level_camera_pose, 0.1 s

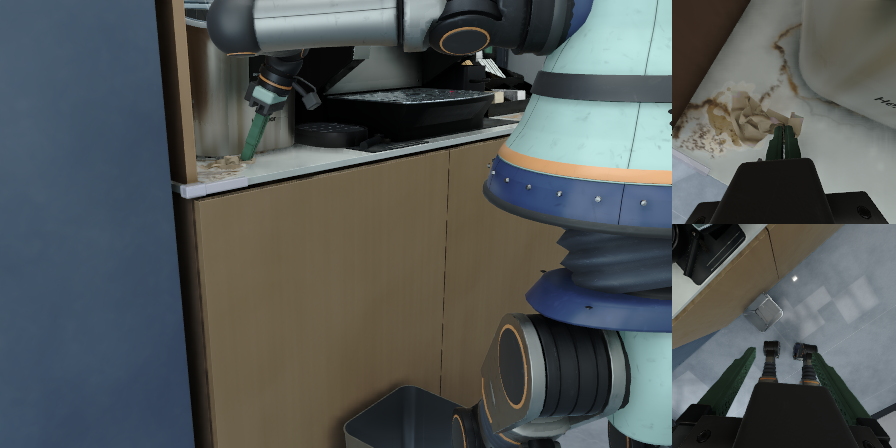R 327 16 1195, 0 100 0, 100 0 -1, 80. L -173 210 1193, -40 91 13, 28 -1 96, 2. Camera 1079, 0 28 96, 100 1 0
R582504549500600500600500499080 L457552548460591513528499596002

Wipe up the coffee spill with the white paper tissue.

L459552546460591512528499596005
